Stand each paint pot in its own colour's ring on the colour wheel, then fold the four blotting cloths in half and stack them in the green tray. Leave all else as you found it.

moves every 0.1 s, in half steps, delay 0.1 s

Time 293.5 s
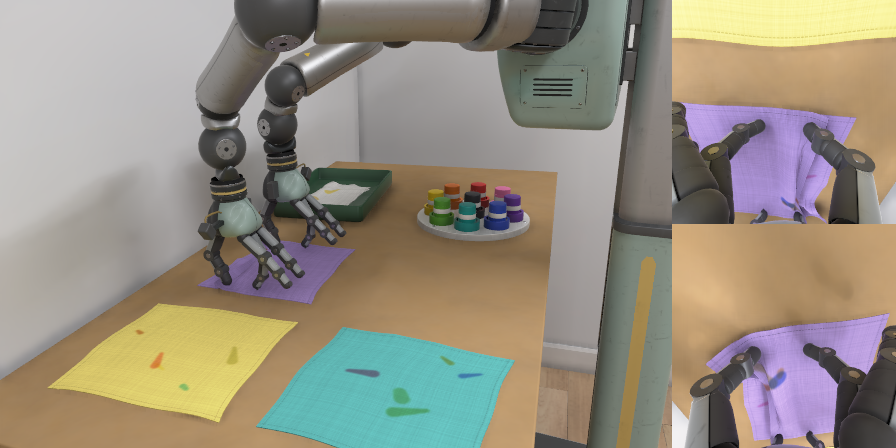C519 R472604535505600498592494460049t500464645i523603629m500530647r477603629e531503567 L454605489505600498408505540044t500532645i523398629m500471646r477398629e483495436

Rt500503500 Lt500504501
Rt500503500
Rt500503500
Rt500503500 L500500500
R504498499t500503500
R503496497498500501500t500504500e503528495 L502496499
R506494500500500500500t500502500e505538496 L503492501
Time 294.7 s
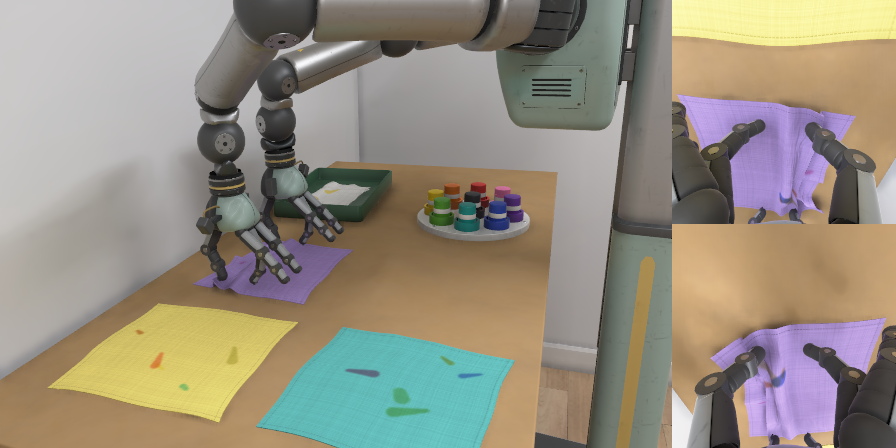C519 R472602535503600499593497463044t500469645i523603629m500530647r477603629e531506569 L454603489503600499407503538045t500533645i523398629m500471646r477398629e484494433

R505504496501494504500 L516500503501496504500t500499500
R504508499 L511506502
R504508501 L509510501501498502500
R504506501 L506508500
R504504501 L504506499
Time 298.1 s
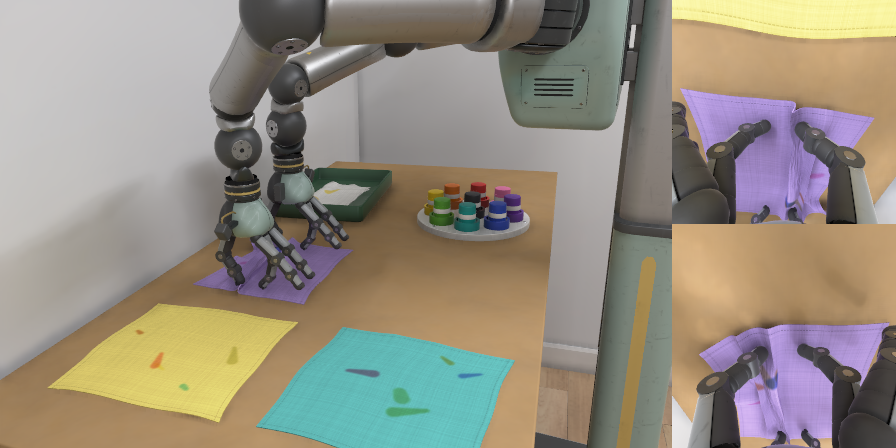C519 R474605533499600501594501465024t500475644i523601630m500517645r477601630e531508572 L458605489500600500406500535024t500519645i523398629m500478646r477398629e485496431

R508500499t500528488i500494505m500468480r500494505 L509504497t500478489i500504503m500538482r500506505
R510498499t500523490i500494505m500475486r500494505 L510502499t500474486i500506505m500542475r500506505
R512498498i500493505r500493505 L510498499t500478488i500506505m500528482r500506505
R510500499t500523489i500493504m500474484r500493504 L511502496i500506505m500526484r500506505
R510504499t500524488i500493504m500472483r500493504 L511502496t500479489i500507505r500507505
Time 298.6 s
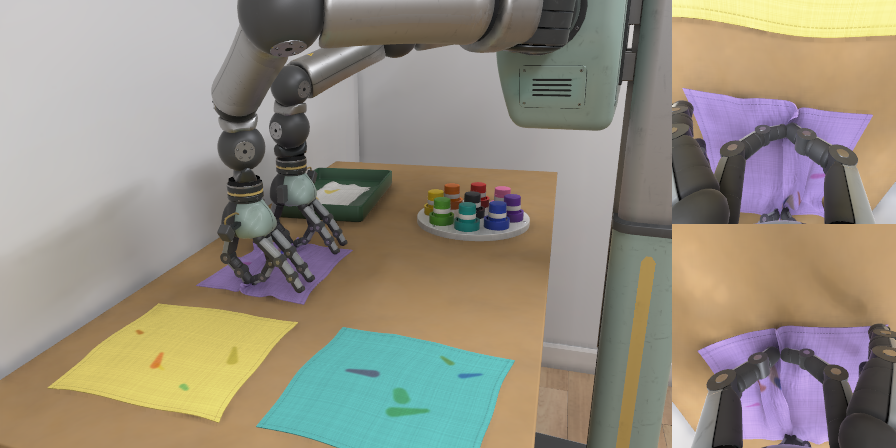C519 R475606533498600501594502465000t500486642i523592637m500503640r477592638e531507574 L460606488500600500406500535000t500509641i523404634m500498640r477404635e486496430

R510504499t500525487i500493504m500472482r500493504 L509504497t500480490i500507504m500525484
R512504498i500494504r500493504 L509504497t500480490i500507504m500524485
R512504498i500494503r500493504 L509504497t500482492i500507504m500522487r500504503
Ri500493503r500493503 Lt500484493i500506503m500519489r500505503
L508504497t500486494i500505503m500517491r500503502
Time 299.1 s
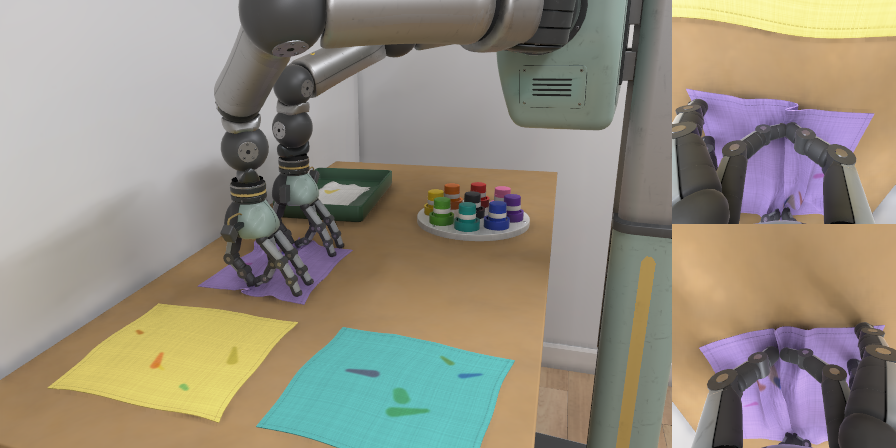C519 R476606533498600501594503465000t500486643i523582643m500503641r477582643e531507575 L461606488499600501406499534000t500509642i523414641m500498641r477412640e486497429

Lt500506503i500498499m500491505r500496497
R503498501500500500500 L503498501500500500500t500501501i500482488m500498503r500484488
Lt500494498i500487492m500508497r500490493
Lt500487494i500499500m500520489r500499499
Ri500499501 Lt500487494r500506504
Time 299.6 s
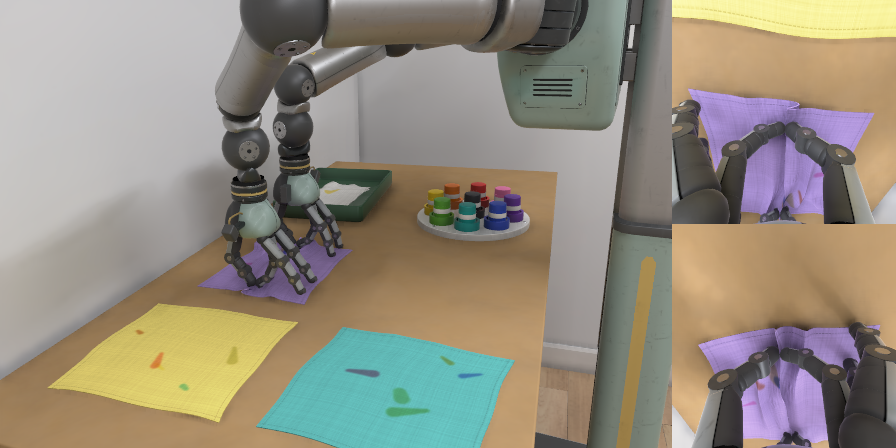C519 R476605532498600501594502466000t500486643i523579644m500503641r477579644e531507575 L461606488499600501406499534000t500509643i523404634m500496644r477403634e486497429

L502500499i500507504m500518490r500507505
Rt500523488i500500501m500474484r500500501 Lt500507502i500490492m500490503r500491492
R503498501t500511494i500509496m500489494r500508496 Lt500513503i500489491m500486503r500489491
Rt500494501i500514492m500512504r500514492 L503498501t500518503i500489492m500484503
R503498501t500485502i500514491m500524506r500517489 L503496501t500523502i500496497m500485501
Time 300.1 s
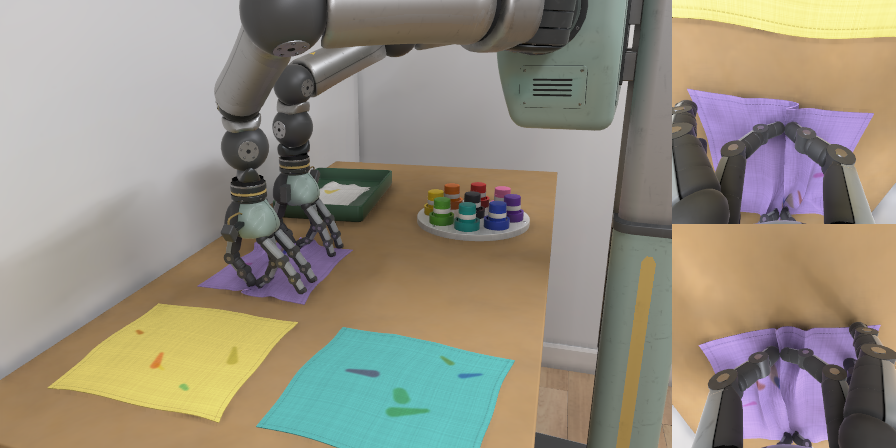C519 R476605533498600501594502465000t500486643i523584643m500503641r477583643e531507575 L461605488499600501406499534008t500513643i523401631m500488646r477400631e486496429

R503496501t500483502i500513491m500528506r500516489 L501496502t500524501i500498499m500485501
R503492501t500487502i500512491m500518503r500511491 L501492502t500516500m500486500
R504486501m500512501r500506495 L503486501t500508500m500490500
R506476500t500498500 L504476501t500502500m500499500
R510472499m500501500 L509472497t500491499i500501501m500513498r500502502
